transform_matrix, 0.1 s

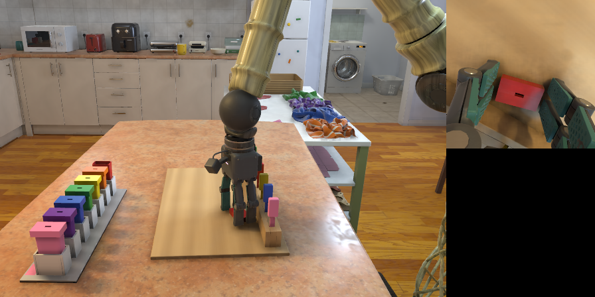R 574 -437 28, 0 0 -100, -33 -94 -1, 63. Base. Camera 1112 126 454, -62 -71 -34, -76 66 1
matrix: 0.944 -0.331 0.001 0.574 -0.331 -0.944 0.005 -0.437 0.000 -0.005 -1.000 0.028; gripper: 0.063
base: 0.000 0.000 0.000

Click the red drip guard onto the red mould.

matrix: 0.941 -0.339 -0.004 0.573 -0.339 -0.941 -0.001 -0.437 -0.004 0.003 -1.000 0.028; gripper: 0.023
